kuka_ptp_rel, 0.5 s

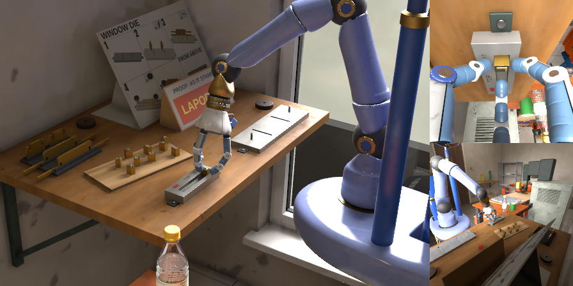R joints -3 13 28 117 22 45 -141, 382 272 42, -6 39 -92, -90 37 21, 28, tips 0 -23 146, 20 12 147, -17 10 146. Torso joints 366. Base. Camera -629 1480 911, 56 -69 -45, -77 -64 2

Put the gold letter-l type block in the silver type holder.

PTP_REL {A1 0.32, A2 -1.21, A3 0.03, A4 -0.83, A5 0.06, A6 1.97, A7 0.39}
GRIP(31.3)
SET_thumb({thumb_x 0.0, thumb_y 1.2, thumb_z -0.6})
SET_middle({middle_x -1.7, middle_y 1.2, middle_z 0.6})
